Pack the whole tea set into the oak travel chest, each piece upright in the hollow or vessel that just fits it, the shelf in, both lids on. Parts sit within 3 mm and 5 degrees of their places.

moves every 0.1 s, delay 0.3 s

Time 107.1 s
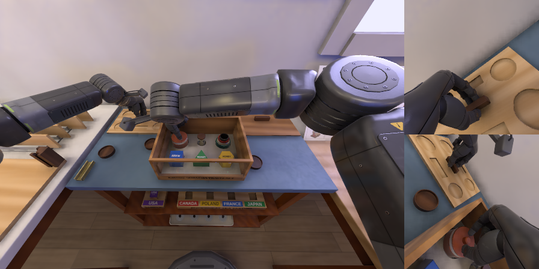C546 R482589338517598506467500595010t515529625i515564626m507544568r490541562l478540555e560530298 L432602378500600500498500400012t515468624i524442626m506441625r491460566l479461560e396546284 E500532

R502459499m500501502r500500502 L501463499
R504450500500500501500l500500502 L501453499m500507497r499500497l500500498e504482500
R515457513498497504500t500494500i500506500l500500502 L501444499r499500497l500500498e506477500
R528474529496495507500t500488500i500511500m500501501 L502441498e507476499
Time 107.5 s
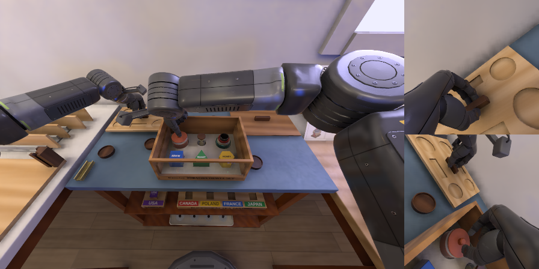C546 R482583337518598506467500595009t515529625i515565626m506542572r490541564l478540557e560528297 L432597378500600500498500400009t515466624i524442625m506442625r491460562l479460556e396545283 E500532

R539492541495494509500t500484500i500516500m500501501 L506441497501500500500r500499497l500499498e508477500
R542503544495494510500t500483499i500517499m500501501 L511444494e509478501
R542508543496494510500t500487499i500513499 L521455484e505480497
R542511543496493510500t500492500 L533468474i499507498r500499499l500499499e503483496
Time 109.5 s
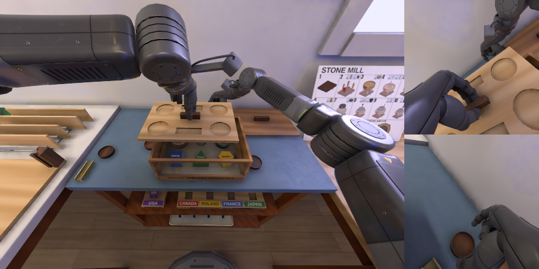C546 R518597378478597486444500583046t515505625i515588625m506544574r490541566l478539559e582557298 L498564330500600503498503400009t515466624i524442625m506442625r490458556l478458551e419515287 E500532

L500508498
hold
hold
hold
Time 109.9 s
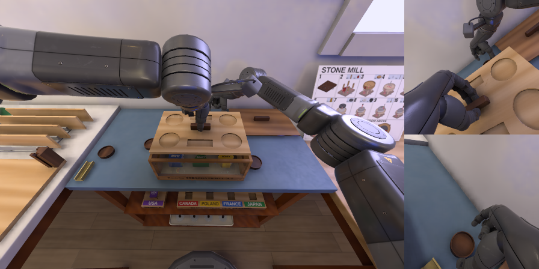C546 R518597378478597486444500583046t515505625i515588625m506544574r490541566l478539559e582557298 L502569327500600503498503400009t515466624i524442625m506442625r490458556l478458551e422516289 E500532

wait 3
R498499498 L498499500
hold
L499499499
hold
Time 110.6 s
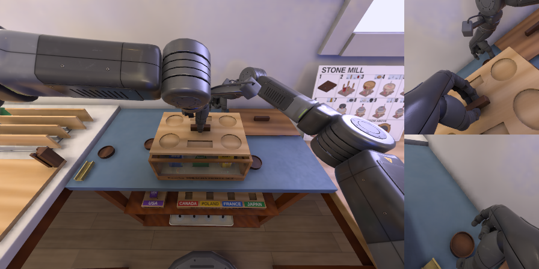C546 R518597378478597486444499583046t515505625i515588625m506544574r490541566l478539559e582557298 L502570327500600503498503400009t515466624i524442625m506442625r490458556l478458551e422516289 E500532

hold
Le500498499
L502500498499499500500
L502501498
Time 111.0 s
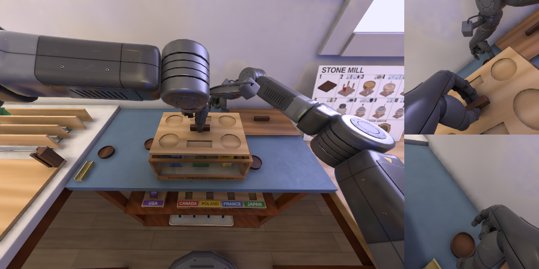C546 R518597378478597486444500583046t515505625i515588625m506544574r490541566l478539559e582557298 L502570327500600503498503400009t515466624i524442625m506442625r490458556l478458551e422517289 E500532

L502503499499499500500t502486496i498508497r499499500
L500504499
L500505499
L500504499
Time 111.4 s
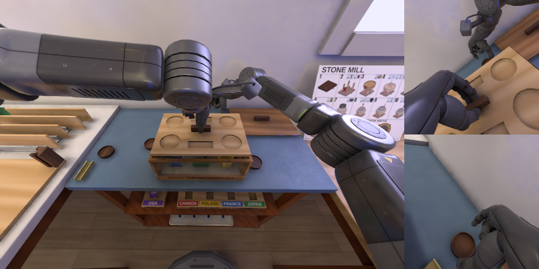C546 R518597378478597486444500583046t515505625i515588625m506544574r490541566l478539559e582557298 L502571326500600502499502400009t515466624i524442625m506442625r490458556l478458551e423516289 E500532

L500504499
L500504499
L499505499
L499505499
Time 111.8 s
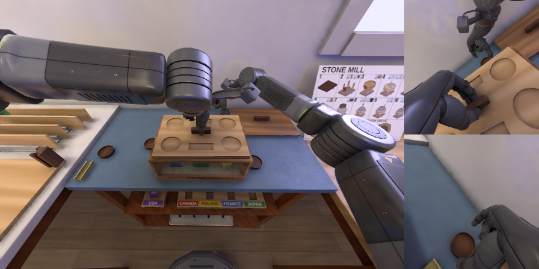C546 R518597378478597486444500583046t515505625i515588625m506544574r490541566l478539559e582557298 L502573327500600502499502400009t515466624i523442625m506442625r489457556l478458551e423517289 E500532

L499505499
L500504498
L500504499
L500504499
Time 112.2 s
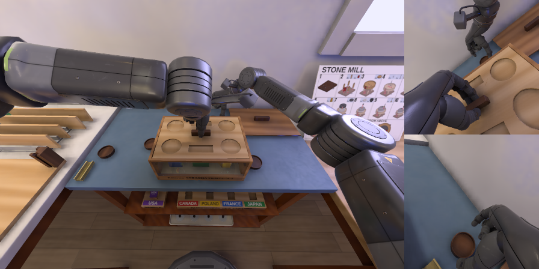C546 R518597378478597486444500583046t515505625i515588625m506544574r490541566l478539559e582557298 L502576327500600502499502400009t515466624i523442625m506442625r489457556l478458551e423519290 E500532

L500505499
L500505499
L500505499
L500504499
